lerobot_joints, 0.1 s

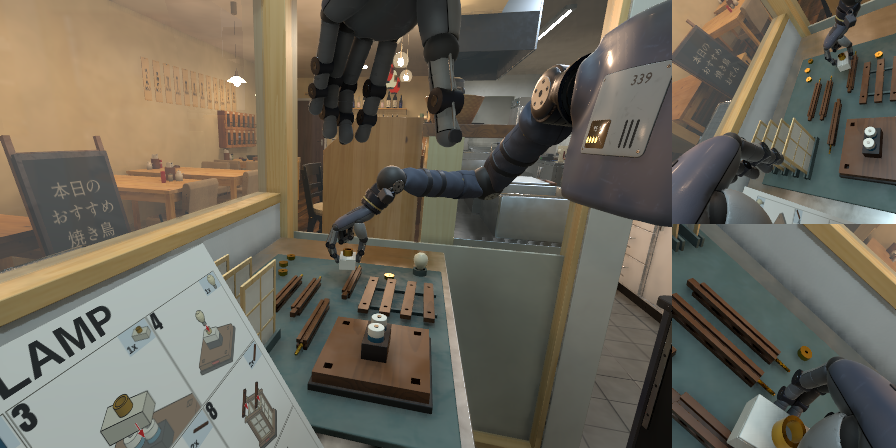R joints 5 52 -18 112 34 -63 34, 489 -327 80, -2 5 -100, 100 -3 -2, 34, tips 15 21 124, 24 70 125, 7 71 125, -10 43 56, -22 42 51. L joints 62 59 -31 116 98 -90 -8, 451 230 387, 0 0 -100, -50 87 0, 96, tips 15 12 123, 21 -106 124, 4 -106 125, -13 -107 122, -28 -104 102. Torso joints 764. Base. Camera 482 520 380, 4 -97 -24, -100 -5 2
{"right_j1.pos": 5.2, "right_j2.pos": 52.4, "right_j3.pos": -17.8, "right_j4.pos": 112.5, "right_j5.pos": 34.3, "right_j6.pos": -63.0, "right_j7.pos": 34.5, "right_grip.pos": 36, "right_thumb_x.pos": 14.8, "right_thumb_y.pos": 21.3, "right_thumb_z.pos": 124.2, "right_index_x.pos": 24.3, "right_index_y.pos": 70.4, "right_index_z.pos": 125.1, "right_middle_x.pos": 6.9, "right_middle_y.pos": 70.6, "right_middle_z.pos": 124.9, "right_ring_x.pos": -10.0, "right_ring_y.pos": 43.0, "right_ring_z.pos": 55.8, "right_little_x.pos": -22.0, "right_little_y.pos": 42.1, "right_little_z.pos": 50.8, "left_j1.pos": 61.9, "left_j2.pos": 59.2, "left_j3.pos": -31.0, "left_j4.pos": 115.6, "left_j5.pos": 97.7, "left_j6.pos": -90.3, "left_j7.pos": -8.5, "left_grip.pos": 100, "left_thumb_x.pos": 15.1, "left_thumb_y.pos": 12.0, "left_thumb_z.pos": 123.1, "left_index_x.pos": 21.1, "left_index_y.pos": -105.7, "left_index_z.pos": 124.2, "left_middle_x.pos": 4.0, "left_middle_y.pos": -106.2, "left_middle_z.pos": 125.3, "left_ring_x.pos": -12.5, "left_ring_y.pos": -106.9, "left_ring_z.pos": 121.5, "left_little_x.pos": -28.1, "left_little_y.pos": -104.4, "left_little_z.pos": 102.2, "t1.pos": 764.3, "forward.pos": 0.0, "left.pos": 0.0, "turn_left.pos": 0.0}

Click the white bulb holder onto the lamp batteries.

{"right_j1.pos": 7.3, "right_j2.pos": 49.2, "right_j3.pos": -20.9, "right_j4.pos": 116.8, "right_j5.pos": 33.0, "right_j6.pos": -66.6, "right_j7.pos": 35.1, "right_grip.pos": 20, "right_thumb_x.pos": 17.5, "right_thumb_y.pos": 48.6, "right_thumb_z.pos": 116.4, "right_index_x.pos": 22.4, "right_index_y.pos": 55.7, "right_index_z.pos": 121.2, "right_middle_x.pos": 5.7, "right_middle_y.pos": 57.1, "right_middle_z.pos": 120.4, "right_ring_x.pos": -10.3, "right_ring_y.pos": 42.5, "right_ring_z.pos": 56.0, "right_little_x.pos": -21.4, "right_little_y.pos": 41.7, "right_little_z.pos": 51.1, "left_j1.pos": 61.9, "left_j2.pos": 59.3, "left_j3.pos": -31.0, "left_j4.pos": 115.6, "left_j5.pos": 97.7, "left_j6.pos": -90.2, "left_j7.pos": -8.5, "left_grip.pos": 100, "left_thumb_x.pos": 15.0, "left_thumb_y.pos": 12.0, "left_thumb_z.pos": 123.1, "left_index_x.pos": 21.1, "left_index_y.pos": -105.6, "left_index_z.pos": 124.2, "left_middle_x.pos": 4.0, "left_middle_y.pos": -106.2, "left_middle_z.pos": 125.3, "left_ring_x.pos": -12.6, "left_ring_y.pos": -106.9, "left_ring_z.pos": 121.5, "left_little_x.pos": -28.2, "left_little_y.pos": -104.3, "left_little_z.pos": 102.2, "t1.pos": 764.3, "forward.pos": 0.0, "left.pos": 0.0, "turn_left.pos": 0.0}
